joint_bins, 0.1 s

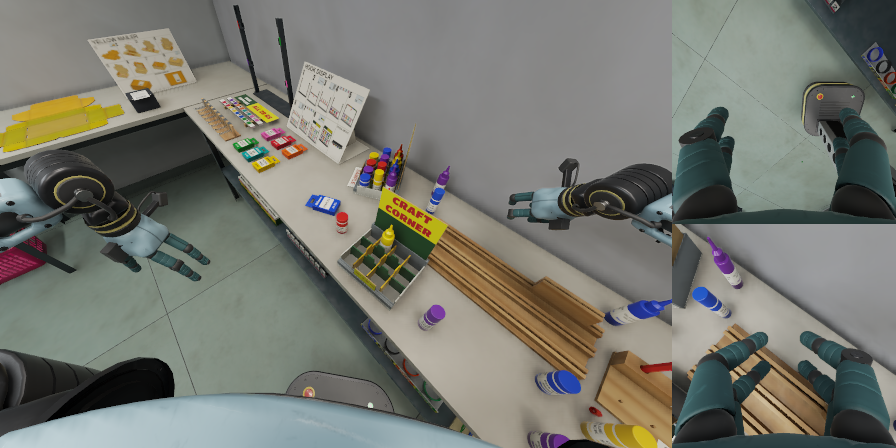R joints 106 77 -113 104 -109 52 -52, 569 -397 179, 58 -3 -82, -5 -100 0, 32, tips 18 -24 131, 19 24 131, -19 24 131, -19 -24 131. L joints 87 107 -85 135 -88 91 -62, 299 387 181, 0 0 -100, 0 -100 0, 112, tips 19 66 131, 19 -66 131, -19 -66 131, -19 66 131. Torso joints 663. Base. Camera 127 11 597, 62 9 -78, 15 -99 0

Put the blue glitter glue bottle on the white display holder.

126 127 128 126 128 126 127 74 128 128 128 128 128 128 128 128 128 128 128 128 128 128 128 128 128 128 128 255 128 128 128 128 128 128 128 128 128 128 128 128 128 128 128 128
